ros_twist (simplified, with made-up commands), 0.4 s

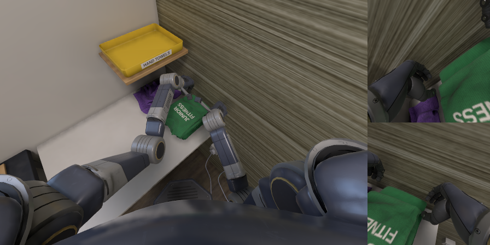R 495 -200 914, 39 14 -91, 59 -79 13, 31, tips 15 24 124, 21 70 125, 4 70 125, -12 70 122, -28 73 109. L 655 -85 912, 25 3 -97, -61 78 -13, 30, tips 15 -24 125, 21 -69 126, 4 -69 125, -12 -70 122, -28 -72 109. Base. Head -6 60. Camera 100 -8 1509, 49 -5 -87, -11 -99 0

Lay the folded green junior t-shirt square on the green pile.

right_twist: {linear: {x: -0.025, y: -0.022, z: -0.020}, angular: {x: -0.08, y: 0.08, z: -0.05}}
right_gripper: {position: 0.031}
right_thumb: {thumb_x: 0.000, thumb_y: 0.000, thumb_z: 0.000}
right_index: {index_x: 0.000, index_y: 0.000, index_z: 0.000}
right_middle: {middle_x: 0.000, middle_y: 0.000, middle_z: 0.000}
right_ring: {ring_x: 0.000, ring_y: 0.000, ring_z: 0.000}
right_little: {little_x: 0.000, little_y: 0.000, little_z: 0.000}
left_twist: {linear: {x: 0.035, y: 0.016, z: -0.017}, angular: {x: 0.04, y: -0.08, z: -0.01}}
left_gripper: {position: 0.030}
left_thumb: {thumb_x: 0.000, thumb_y: 0.000, thumb_z: 0.000}
left_index: {index_x: 0.000, index_y: 0.000, index_z: 0.000}
left_middle: {middle_x: 0.000, middle_y: 0.000, middle_z: 0.000}
left_ring: {ring_x: 0.000, ring_y: 0.000, ring_z: 0.000}
left_little: {little_x: 0.000, little_y: 0.000, little_z: 0.000}
cmd_vel: {linear: {x: 0.000, y: 0.000}, angular: {z: 0.000}}
head: {pan: 0.00, tilt: 0.00}
